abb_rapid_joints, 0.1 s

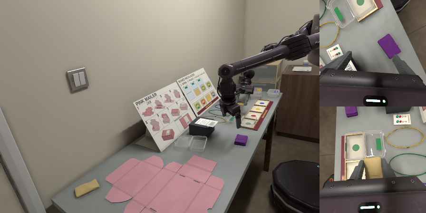R joints 60 18 -81 82 -48 -14 62, 507 114 98, 16 57 -81, 96 -27 0, 45. L joints 86 44 -111 43 -75 33 -50, 553 410 114, -8 -30 -95, -65 74 -18, 110. Torso joints 798. Base. Camera 504 1421 605, 38 -85 -36, -92 -37 -11
T_ROB_R: MoveAbsJ [59.9,18.4,-80.6,81.8,-48.2,-14.3,61.9], vmax, fine, tool0;
T_ROB_R: g_MoveTo 45.5;
T_ROB_L: MoveAbsJ [85.7,43.5,-111.3,42.8,-75.2,32.7,-49.6], vmax, fine, tool0;
T_ROB_L: g_MoveTo 110.0;
Set_torso [798.0];
Set_base [0.0,0.0,0.0];

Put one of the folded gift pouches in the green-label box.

T_ROB_R: MoveAbsJ [59.3,12.3,-82.5,79.3,-44.4,-16.6,63.1], vmax, fine, tool0;
T_ROB_R: g_MoveTo 42.6;
Set_base [0.0,0.2,0.0];
